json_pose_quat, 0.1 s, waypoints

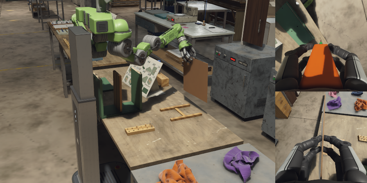R 641 -71 355, 11 -69 -71, -99 -17 1, 0, tips 19 -1 143, 18 11 144, -18 7 145, -18 -5 146. L 10 732 298, -1 0 -100, -82 58 0, 35, tips 19 24 145, 18 -26 146, -18 -25 146, -18 26 146. Base. Camera -462 -1866 988, 34 86 -39, 93 -36 0
{"right": {"position": [0.641, -0.071, 0.355], "rotation": [0.249, 0.708, -0.595, 0.287], "gripper": 0.000, "thumb": [0.019, -0.001, 0.143], "index": [0.018, 0.011, 0.144], "middle": [-0.018, 0.007, 0.145], "ring": [-0.018, -0.005, 0.146]}, "left": {"position": [0.010, 0.732, 0.298], "rotation": [0.003, 0.460, -0.888, 0.001], "gripper": 0.035, "thumb": [0.019, 0.024, 0.145], "index": [0.018, -0.026, 0.146], "middle": [-0.018, -0.025, 0.146], "ring": [-0.018, 0.026, 0.146]}, "base": [0.000, 0.000, 0.000]}

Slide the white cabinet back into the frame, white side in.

{"right": {"position": [0.644, -0.036, 0.405], "rotation": [0.215, 0.777, -0.504, 0.309], "thumb": [0.019, 0.021, 0.127], "index": [0.018, -0.025, 0.120], "middle": [-0.018, -0.032, 0.115], "ring": [-0.018, 0.034, 0.114]}, "left": {"position": [0.010, 0.732, 0.299], "rotation": [0.005, 0.458, -0.889, 0.000], "gripper": 0.020, "thumb": [0.019, -0.006, 0.130], "index": [0.017, 0.018, 0.123], "middle": [-0.018, 0.018, 0.122], "ring": [-0.019, -0.017, 0.124]}}
